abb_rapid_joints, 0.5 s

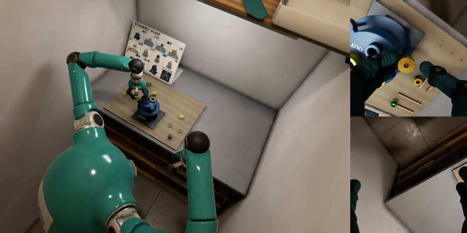R joints -6 140 76 104 -39 104 154, 325 -180 358, 0 0 -100, 0 100 0, 126, tips 0 -75 146, 12 74 147, -12 74 147. L joints 59 110 -14 123 -64 96 -167, 362 355 189, 0 0 -100, -86 50 0, 30, tips 0 23 145, 12 -23 146, -12 -25 146. Torso joints 401. Base. Camera 72 -377 1145, 36 45 -82, 87 -49 11
T_ROB_R: MoveAbsJ [-5.6,140.2,76.5,104.2,-38.8,103.7,154.1], vmax, fine, tool0;
T_ROB_R: g_MoveTo 126.1;
T_ROB_R: Set_thumb [0.0,-74.9,145.6];
T_ROB_R: Set_index [11.5,73.6,146.7];
T_ROB_R: Set_middle [-11.5,73.6,146.7];
T_ROB_L: MoveAbsJ [59.1,110.3,-14.2,123.4,-63.6,95.6,-166.8], vmax, fine, tool0;
T_ROB_L: g_MoveTo 30.3;
T_ROB_L: Set_thumb [0.0,23.4,145.2];
T_ROB_L: Set_index [11.5,-22.7,146.4];
T_ROB_L: Set_middle [-11.5,-25.3,146.0];
Set_torso [401.0];
Set_base [0.0,0.0,0.0];

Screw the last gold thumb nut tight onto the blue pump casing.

T_ROB_L: MoveAbsJ [61.3,108.0,-12.6,121.8,-63.3,100.2,-165.7], vmax, fine, tool0;
T_ROB_L: g_MoveTo 30.0;
T_ROB_L: Set_thumb [0.0,22.7,145.2];
T_ROB_L: Set_index [11.5,-23.3,146.3];
T_ROB_L: Set_middle [-11.5,-23.2,146.2];
Set_base [0.0,0.1,0.0];
